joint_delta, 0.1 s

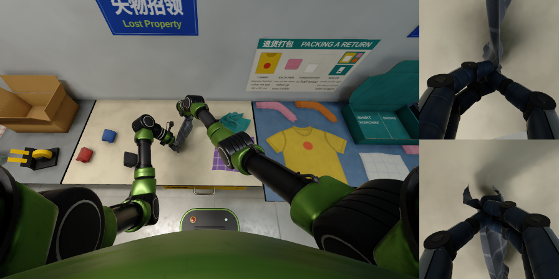R joints -29 41 38 27 -40 124, 683 132 932, 20 -2 -98, -41 -91 -6, 0, tips 0 -5 145, 12 3 146, -12 4 147. L joints 9 4 94 39 -106 61, 514 208 929, 24 -6 -97, -41 -91 -5, 0, tips 0 5 144, 12 -3 146, -12 3 144. Torso joints 768. Base. Head 0 62. Camera 99 2 1754, 47 0 -88, 0 -100 0

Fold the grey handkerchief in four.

R513465533537503468501t500530480i500477486m500476486 L471485497479537505500t500473482i500524487m500516490 B500500500 E501500
